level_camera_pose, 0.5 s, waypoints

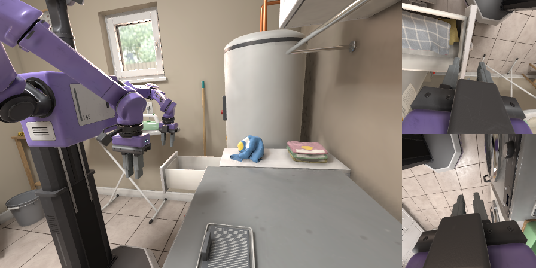R -218 239 505, -9 100 2, 97 9 -23, 21. L -208 299 985, -13 99 3, -96 -14 23, 40. Base. Camera 1222, -2 25 97, 100 6 0
R445560376491600502597509477021 L448575496487599503404486523040 B500500500

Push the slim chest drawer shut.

R446560376 B409500500
